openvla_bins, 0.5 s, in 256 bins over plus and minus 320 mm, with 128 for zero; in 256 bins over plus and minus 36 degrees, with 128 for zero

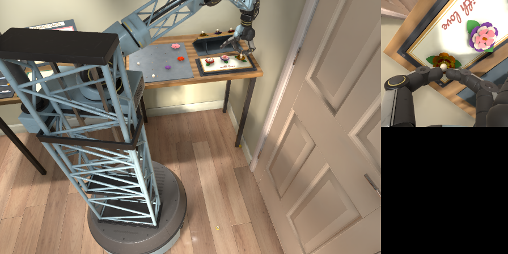R 310 -450 1486, 0 65 76, -80 -45 39, 4, tips 0 -15 158, 30 124 157, 0 12 161, -30 125 157. Camera 1691, 0 -66 -75

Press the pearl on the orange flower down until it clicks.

128 129 129 128 128 128 0 128 129 128 128 128 128 128 126 127 128 127 129
